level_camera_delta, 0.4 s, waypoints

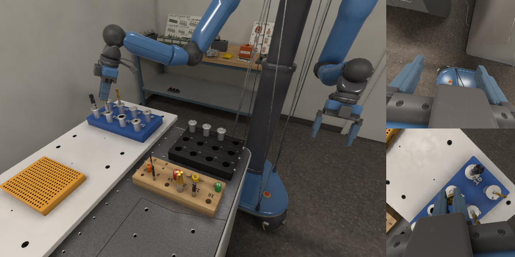R -341 377 712, -33 92 -19, -48 1 87, 13. L 473 436 542, -16 93 -34, -91 0 42, 94. Base. Camera 1449, 1 60 80, 100 -1 0

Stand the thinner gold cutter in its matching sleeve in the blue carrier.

R501499499500500500487 L501500500 B500500500
